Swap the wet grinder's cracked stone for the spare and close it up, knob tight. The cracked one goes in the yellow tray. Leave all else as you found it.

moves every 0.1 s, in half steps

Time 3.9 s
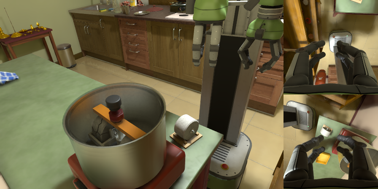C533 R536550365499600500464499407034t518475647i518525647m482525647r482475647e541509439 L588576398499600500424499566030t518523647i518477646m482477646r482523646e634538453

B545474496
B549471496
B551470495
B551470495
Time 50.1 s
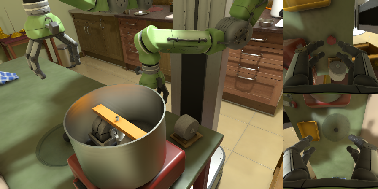C533 R434556386500600500429500430094t518445646i518555647m482555647r482446646e473521447 L503608401499600501579500562036t518526647i518474647m482475647r482526647e577554424

L488398472499496498500t500501500
L489398470498496501500
L489398470497496503500
L489398468497496508500
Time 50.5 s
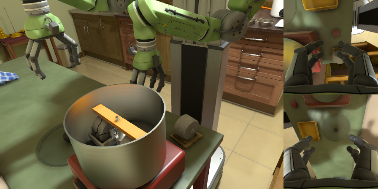C533 R434556386500600500429500430094t518445646i518555647m482555647r482446646e473521447 L501589396498600500577502564038t518527647i518473647m482473647r482527647e571546422

L489400468498498510500
L486404462496498510500
L482412451492496512500
L475428437493496509500
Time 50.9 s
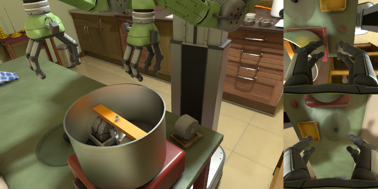C533 R434555386500600500429500430094t518445646i518555647m482555647r482446646e473521447 L497566386489599496575511565038t518527647i518473647m482473647r482527647e566537419

L469448422495496504500
L465466411497496499500
L462482405501496493500
L462494403502496490500
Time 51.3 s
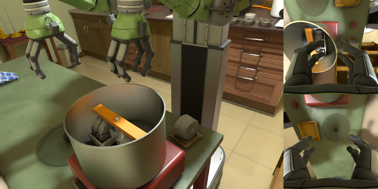C533 R434555386500600500429500430094t518445646i518555647m482555647r482446646e473521447 L490558370489599495573512567038t518527647i518473647m482473647r482527647e553529409

Re499502498 L462498403504496490500e432460431
L465510411505496491500
L470528424505498491500
L480540448504498494500
